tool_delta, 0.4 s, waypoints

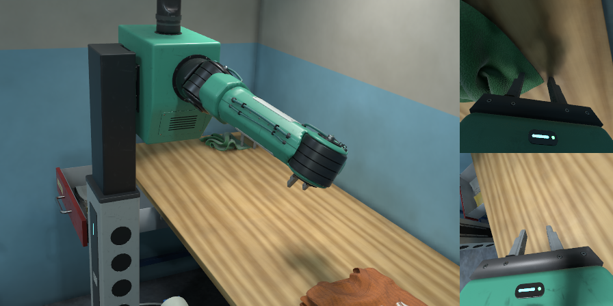R 257 689 1486, -30 77 56, 95 22 20, 42. L 143 882 2315, -4 100 1, 97 4 -25, 50. Base. Camera 1696, 2 37 93, 100 -6 0

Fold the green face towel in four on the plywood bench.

R500500500500500500500 L500499503499500500495 B500500500
